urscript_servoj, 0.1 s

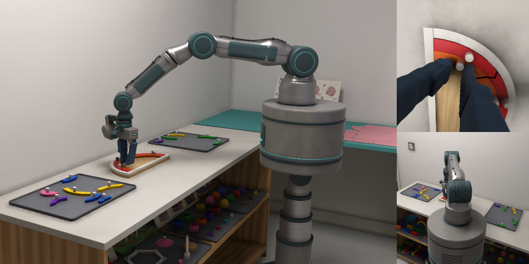R joints -15 76 56 0 48 137, 717 186 804, -1 0 -100, 85 -53 0, 18. Torso joints 289. Base. Camera 224 1850 1332, 11 -97 -23, -99 -12 2
servoj([-0.2651, 1.3249, 0.9745, 0.0002, 0.8439, 2.3959])
rq_move(204)
set_torso([0.289])
set_base([0.000, 0.000, 0.0000])

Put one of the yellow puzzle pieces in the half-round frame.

servoj([-0.2486, 1.2556, 1.0409, -0.0014, 0.8483, 2.3094])
set_base([0.000, 0.000, -0.0001])
